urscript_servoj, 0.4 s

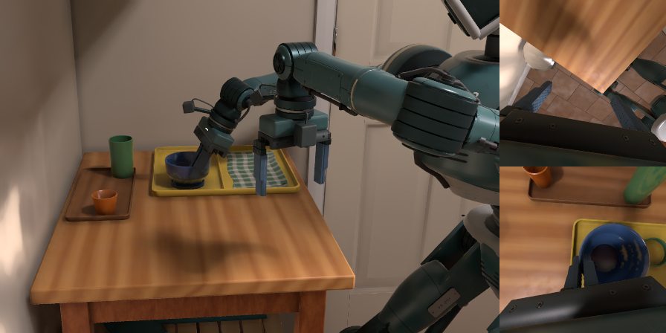R joints 69 73 -72 108 -116 68 29, 512 -380 809, 48 -5 -88, 12 -98 13, 6. L joints 108 19 -92 98 -73 91 4, 412 18 928, 0 -1 -100, -97 -26 0, 110. Torso joints 254. Base. Camera 747 960 1320, -25 -90 -34, -97 26 2
servoj([1.2031, 1.2793, -1.2613, 1.8901, -2.0283, 1.1865, 0.5121]) # right
rq_move(241) # right
servoj([1.8823, 0.3300, -1.5974, 1.7063, -1.2692, 1.5953, 0.0671]) # left
rq_move(0) # left
set_torso([0.254])
set_base([0.000, 0.000, 0.0000])

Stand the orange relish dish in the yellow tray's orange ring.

servoj([1.2002, 1.2792, -1.2633, 1.8900, -2.0316, 1.1824, 0.5143]) # right
rq_move(195) # right
set_base([0.000, 0.000, -0.0002])
